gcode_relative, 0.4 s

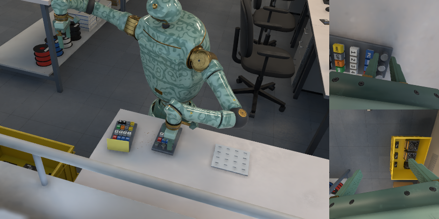R 442 -438 994, 0 0 -100, 76 65 0, 110. L 438 340 789, 1 0 -100, 90 44 0, 27. Base. Camera 1208 927 1817, -59 -49 -65, -68 73 7

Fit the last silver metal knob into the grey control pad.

T2 G91 G1 X-13.4 Y9.2 Z53.5 A0.4 B0.5 C0.0 S61.1
